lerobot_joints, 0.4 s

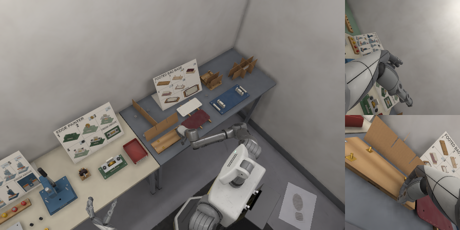R joints 17 46 -50 114 1 -78 74, 557 -288 29, 4 -10 -99, 97 -24 7, 0, tips 19 46 122, 19 57 124, 7 47 73, -11 45 65. L joints -20 56 29 134 64 -18 103, 508 452 488, 57 -81 17, -82 -57 2, 104, tips 9 10 133, 25 -112 135, 7 -113 135, -11 -113 131. Torso joints 806. Base. Camera 96 518 1735, 31 -45 -84, -79 -62 4
{"right_j1.pos": 16.6, "right_j2.pos": 46.3, "right_j3.pos": -50.4, "right_j4.pos": 113.8, "right_j5.pos": 0.5, "right_j6.pos": -77.5, "right_j7.pos": 74.4, "right_grip.pos": 0, "right_thumb_x.pos": 18.9, "right_thumb_y.pos": 45.9, "right_thumb_z.pos": 121.9, "right_index_x.pos": 19.5, "right_index_y.pos": 56.7, "right_index_z.pos": 123.7, "right_middle_x.pos": 7.3, "right_middle_y.pos": 47.4, "right_middle_z.pos": 73.2, "right_ring_x.pos": -10.6, "right_ring_y.pos": 44.9, "right_ring_z.pos": 65.2, "left_j1.pos": -20.5, "left_j2.pos": 56.2, "left_j3.pos": 29.1, "left_j4.pos": 134.1, "left_j5.pos": 64.2, "left_j6.pos": -17.6, "left_j7.pos": 102.8, "left_grip.pos": 100, "left_thumb_x.pos": 8.8, "left_thumb_y.pos": 9.9, "left_thumb_z.pos": 133.1, "left_index_x.pos": 24.9, "left_index_y.pos": -112.5, "left_index_z.pos": 134.8, "left_middle_x.pos": 6.5, "left_middle_y.pos": -112.5, "left_middle_z.pos": 135.3, "left_ring_x.pos": -11.4, "left_ring_y.pos": -113.1, "left_ring_z.pos": 131.3, "t1.pos": 806.0, "forward.pos": 0.0, "left.pos": 0.0, "turn_left.pos": 0.0}

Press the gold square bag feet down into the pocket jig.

{"right_j1.pos": 16.4, "right_j2.pos": 46.7, "right_j3.pos": -50.2, "right_j4.pos": 114.0, "right_j5.pos": 0.7, "right_j6.pos": -77.3, "right_j7.pos": 74.3, "right_grip.pos": 0, "right_thumb_x.pos": 18.9, "right_thumb_y.pos": 48.7, "right_thumb_z.pos": 120.9, "right_index_x.pos": 19.7, "right_index_y.pos": 54.6, "right_index_z.pos": 122.6, "right_middle_x.pos": 7.2, "right_middle_y.pos": 47.2, "right_middle_z.pos": 72.5, "right_ring_x.pos": -10.6, "right_ring_y.pos": 44.9, "right_ring_z.pos": 64.6, "left_j1.pos": -20.5, "left_j2.pos": 56.2, "left_j3.pos": 29.1, "left_j4.pos": 134.1, "left_j5.pos": 64.2, "left_j6.pos": -17.7, "left_j7.pos": 102.9, "left_grip.pos": 100, "left_thumb_x.pos": 8.8, "left_thumb_y.pos": 9.9, "left_thumb_z.pos": 133.1, "left_index_x.pos": 24.9, "left_index_y.pos": -112.5, "left_index_z.pos": 134.8, "left_middle_x.pos": 6.5, "left_middle_y.pos": -112.5, "left_middle_z.pos": 135.3, "left_ring_x.pos": -11.4, "left_ring_y.pos": -113.1, "left_ring_z.pos": 131.3, "t1.pos": 806.0, "forward.pos": 0.0, "left.pos": 0.0, "turn_left.pos": 0.0}
